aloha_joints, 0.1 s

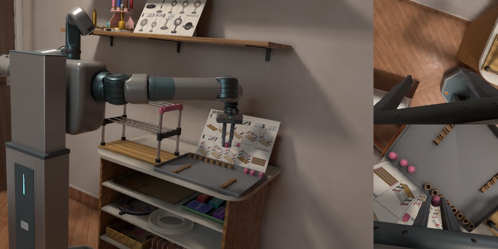R joints 100 58 -111 83 -83 78 -10, 641 -492 130, 0 0 -100, -54 84 0, 24. L joints 89 84 -72 123 -81 104 -118, 419 480 261, 0 0 -100, 39 -92 0, 128. Torso joints 667. Base. Camera -956 -1132 602, 85 47 -22, 50 -86 8
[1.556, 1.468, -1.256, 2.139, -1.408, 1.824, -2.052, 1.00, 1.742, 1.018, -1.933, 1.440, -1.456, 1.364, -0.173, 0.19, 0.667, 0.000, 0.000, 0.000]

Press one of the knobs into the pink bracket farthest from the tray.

[1.560, 1.467, -1.253, 2.137, -1.404, 1.829, -2.052, 1.00, 1.828, 0.975, -1.922, 1.538, -1.426, 1.440, 0.023, 0.00, 0.665, 0.000, 0.000, 0.000]
